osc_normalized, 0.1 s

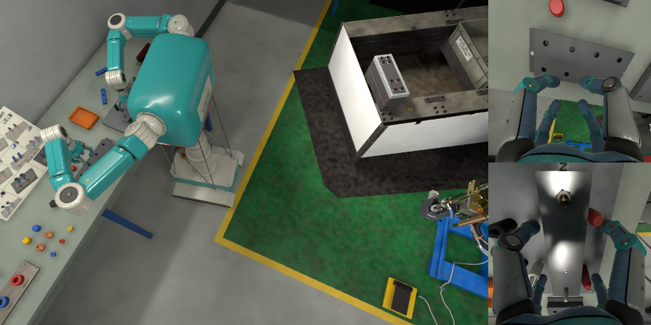R 281 -5 61, -1 0 -100, -54 84 1, 106, tips 0 -59 123, 60 0 123, 0 61 123, -63 0 123. L 358 344 138, 1 -1 -100, 71 -71 1, 40, tips 0 26 123, 27 0 123, 0 -27 123, -27 0 123. Base. Camera -460 717 1298, 9 -39 -92, -98 -20 -1

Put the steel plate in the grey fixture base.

[0.007, -0.006, 0.104, 0.006, -0.011, -0.014, -0.53, 0.000, 0.037, -0.005, -0.052, 0.000, 0.000, 0.000, -0.060, -0.001, 0.057, 0.000, 0.002, 0.000, 0.000, 0.000, 0.000, 0.000, 0.000, 0.37, 0.000, 0.000, 0.000, 0.000, 0.000, 0.000, 0.000, 0.000, 0.000, 0.000, 0.000, 0.000, 0.000, 0.000, 0.000]
